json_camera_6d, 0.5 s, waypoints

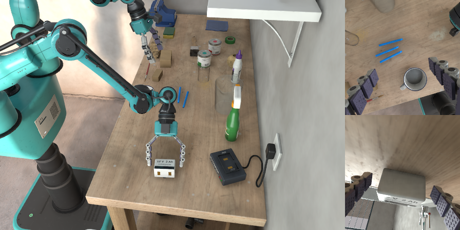R -27 184 1073, -3 100 -4, 100 3 -6, 104. L -65 -249 1178, 36 74 57, -27 66 -70, 93. Camera 895, -2 -73 -69
{"right": {"position": [-0.027, 0.184, 1.073], "rotation": [0.061, 0.043, 0.997, 0.998, 0.026, -0.062], "gripper": 0.104}, "left": {"position": [-0.065, -0.249, 1.178], "rotation": [0.894, -0.097, -0.437, -0.269, 0.665, -0.697], "gripper": 0.093}}

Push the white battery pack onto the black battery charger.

{"right": {"position": [-0.027, 0.185, 1.074], "rotation": [0.060, 0.043, 0.997, 0.998, 0.025, -0.062], "gripper": 0.048}, "left": {"position": [-0.066, -0.250, 1.178], "rotation": [0.894, -0.097, -0.438, -0.269, 0.665, -0.696], "gripper": 0.093}}
